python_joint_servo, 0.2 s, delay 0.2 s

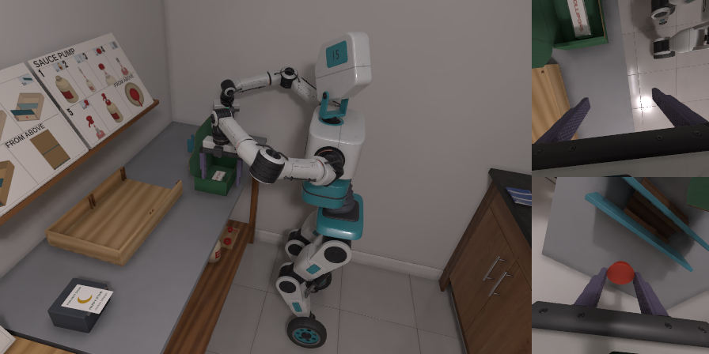R joints 115 27 -123 69 -84 83 -80, 615 -311 137, 17 -34 -92, 90 44 1, 55. L joints 124 50 -109 102 -67 93 -41, 441 252 193, 0 0 -100, -100 0 0, 128. Torso joints 327. Base. Camera 86 1314 972, 14 -82 -56, -97 -22 8
right.servo_j([2.009, 0.477, -2.154, 1.211, -1.465, 1.440, -1.393])
right.gripper.move(0.055)
left.servo_j([2.168, 0.871, -1.905, 1.777, -1.176, 1.626, -0.719])
left.gripper.move(0.128)
torso.move(0.327)
base.move(0.000, 0.000, 0.000)

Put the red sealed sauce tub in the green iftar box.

right.servo_j([2.097, 0.385, -2.090, 1.418, -1.366, 1.585, -1.004])
right.gripper.move(0.051)
